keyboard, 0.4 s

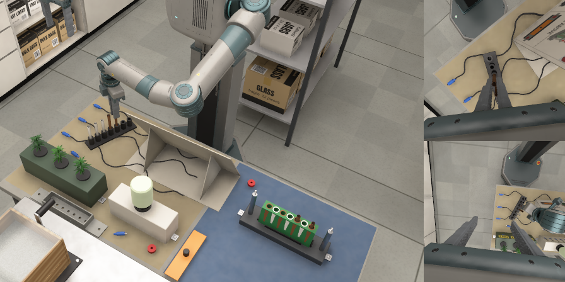R -476 976 1393, 0 100 0, 84 0 -54, 90. L -293 1301 1296, 0 100 1, 54 0 -84, 12. Base. Camera 1414, 5 74 67, 100 -7 0

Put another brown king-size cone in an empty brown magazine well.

L> r6 x3
